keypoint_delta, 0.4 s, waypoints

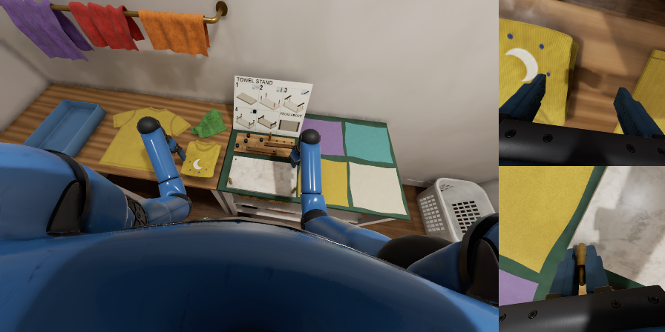R 237 763 383, 0 100 0, -88 0 -47, 15. L -374 718 404, 0 100 0, -99 0 14, 94. Base. Head 8 64. Camera 824, 0 90 44, 100 0 0

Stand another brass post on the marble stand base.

R500510501487501493513501506 L500500501 B500500500
